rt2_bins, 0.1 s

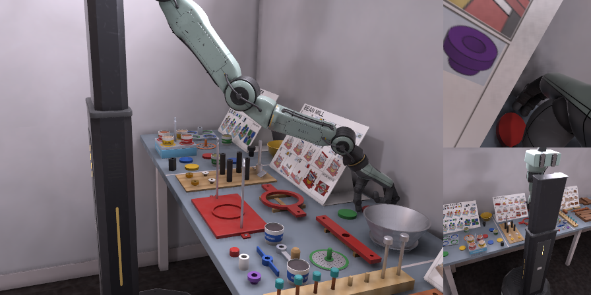R 671 -331 19, 0 0 -100, 95 -31 0, 66, tips 19 14 149, 31 99 150, 8 99 150, -13 49 80. Base. Camera -229 -1366 600, 33 90 -29, 94 -33 2

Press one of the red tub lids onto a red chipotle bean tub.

0 128 128 128 128 128 128 111 128 129 128 128 126 128 128 127 128 128 128 128 128 128 128
